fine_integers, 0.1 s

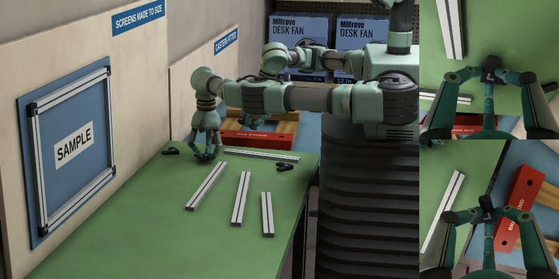R 451 -284 936, 32 -5 -94, -21 -98 -2, 25, tips 0 -21 146, 18 10 146, -18 10 145. L 570 -119 871, 0 0 -100, 87 50 0, 25, tips 0 20 146, 18 -11 146, -18 -11 146. Base. Camera 241 1811 1581, 15 -93 -32, -99 -16 0
45104,-28426,93614,30644,-3228,5177,2536,0,-2130,14572,1768,981,14556,-1799,989,14542,57009,-11928,87143,-15723,-27175,10,2534,0,2012,14608,1798,-1056,14615,-1811,-1068,14599,0,0,0

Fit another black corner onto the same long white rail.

45070,-28419,93647,30640,-3230,5183,1060,0,-1345,14265,944,434,14180,-1088,419,14174,56975,-11916,88692,-15716,-27186,8,1051,0,1127,14221,717,-415,14112,-813,-495,14123,9,11,0
